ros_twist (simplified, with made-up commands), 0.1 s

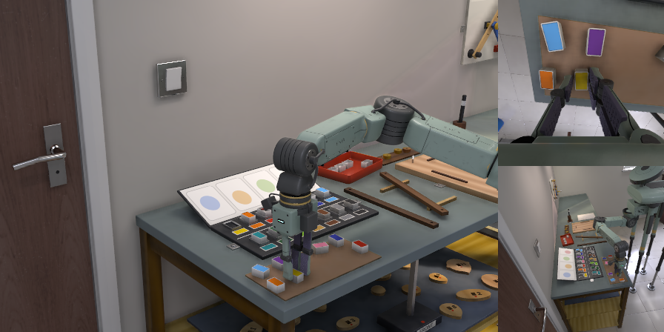R 443 509 23, 0 -1 -100, 20 -98 1, 27. Base. Camera -502 1251 685, 78 -52 -34, -56 -83 -1

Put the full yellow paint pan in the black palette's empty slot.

twist: {linear: {x: 0.000, y: 0.000, z: -0.006}, angular: {x: 0.00, y: 0.00, z: 0.00}}
gripper: {position: 0.011}
cmd_vel: {linear: {x: 0.000, y: 0.000}, angular: {z: 0.00}}
